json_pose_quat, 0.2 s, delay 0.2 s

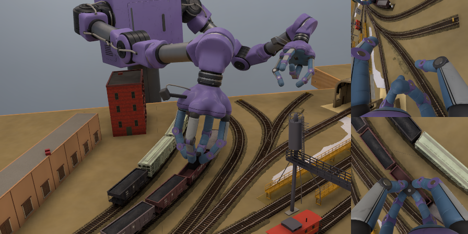R 807 -325 61, 1 -29 -96, -48 84 -26, 20, tips 0 -19 179, 22 0 179, 0 21 179, -21 0 179. L 622 294 87, 28 -65 -71, -94 -32 -7, 45, tips 0 33 179, 110 0 179, 0 -32 179, 26 0 114. Camera 1433 -802 464, -77 52 -35, 58 81 -6
{"right": {"position": [0.807, -0.325, 0.061], "rotation": [0.034, 0.246, -0.958, 0.144], "gripper": 0.020, "thumb": [0.000, -0.019, 0.179], "index": [0.022, 0.000, 0.179], "middle": [0.000, 0.021, 0.179], "ring": [-0.021, 0.000, 0.179]}, "left": {"position": [0.622, 0.294, 0.087], "rotation": [0.193, 0.744, -0.548, 0.330], "gripper": 0.045, "thumb": [0.000, 0.033, 0.179], "index": [0.110, 0.000, 0.179], "middle": [0.000, -0.032, 0.179], "ring": [0.026, 0.000, 0.114]}}

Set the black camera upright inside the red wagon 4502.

{"right": {"rotation": [0.038, 0.246, -0.958, 0.143], "gripper": 0.039, "thumb": [0.000, -0.032, 0.179], "index": [0.034, 0.000, 0.179], "middle": [0.000, 0.032, 0.180], "ring": [-0.033, 0.000, 0.179]}, "left": {"ring": [0.025, 0.000, 0.114]}}
